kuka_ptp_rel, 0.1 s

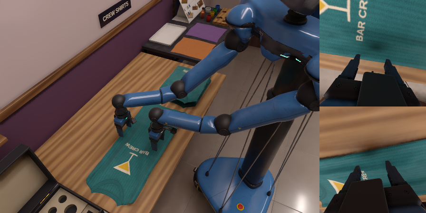R joints 13 42 52 0 -94 40, 655 -352 74, 0 0 -100, -80 -60 0, 70. L joints -42 44 50 0 -93 -12, 526 -179 74, 0 0 -100, -80 -60 0, 70. Torso joints 688. Base. Camera 831 563 1144, -29 -65 -70, -90 43 -3

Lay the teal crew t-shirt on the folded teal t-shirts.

R: PTP_REL {A1 0.00, A2 -0.07, A3 -0.03, A4 0.00, A5 0.13, A6 0.00}
L: PTP_REL {A1 -0.01, A2 -0.09, A3 0.04, A4 -0.01, A5 0.08, A6 0.01}
SET_torso({t1 -9.6})
